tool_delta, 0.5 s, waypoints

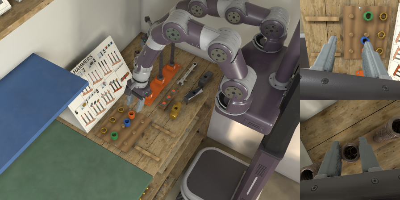R -17 1298 1426, -33 84 43, 79 0 62, 33. L -59 1195 911, -18 96 -19, -74 0 67, 46. Base. Camera 1452, 1 79 62, 100 -1 0

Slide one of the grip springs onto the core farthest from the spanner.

R520499443500500500490 L500500500 B500500500
